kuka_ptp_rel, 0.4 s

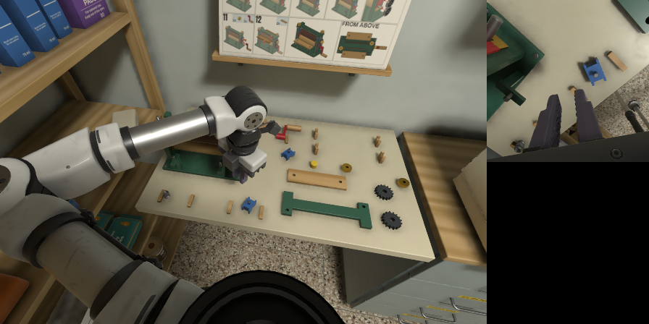R joints -77 95 86 130 88 90 -19, 610 90 111, 6 6 -100, -55 -83 -8, 17. Torso joints 677. Base. Head 10 50. Camera 246 14 604, 64 12 -76, 18 -98 0

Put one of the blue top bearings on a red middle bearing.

PTP_REL {A1 1.43, A2 -4.12, A3 5.59, A4 1.92, A5 2.49, A6 -1.72, A7 -14.52}
